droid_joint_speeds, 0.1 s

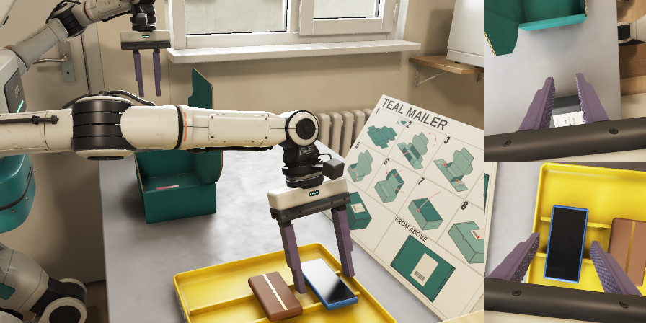R joints 101 32 -121 40 -86 77 -83, 644 -482 32, 11 -34 -94, -99 -2 -10, 82. L joints 122 42 -97 93 -62 100 -38, 450 197 212, -1 -9 -100, -100 1 1, 35. Torso joints 221. Base. Camera 317 -999 500, 30 87 -39, 95 -32 0

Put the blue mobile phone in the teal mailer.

[-0.01, -0.01, 0.00, -0.01, 0.00, 0.00, 0.00, 0.37, 0.00, 0.00, 0.00, 0.00, 0.00, 0.00, 0.00, 0.73, 0.000, 0.000, 0.000, 0.00]
